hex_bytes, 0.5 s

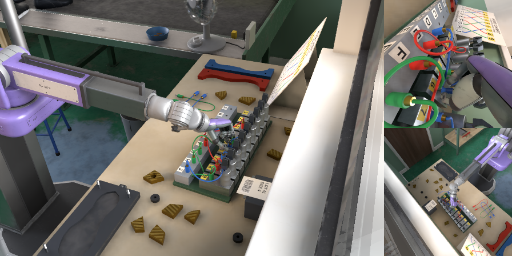R 84 893 1051, 47 83 -30, 60 -5 80, 0, tips 12 35 122, 17 57 121, 7 33 70, -8 29 64, -17 31 57. Base. Camera 962, -3 61 79, 100 4 0

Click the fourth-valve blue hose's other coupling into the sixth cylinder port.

8147FA808800800800FFF800800800800800800800800800800800800800800800800800800
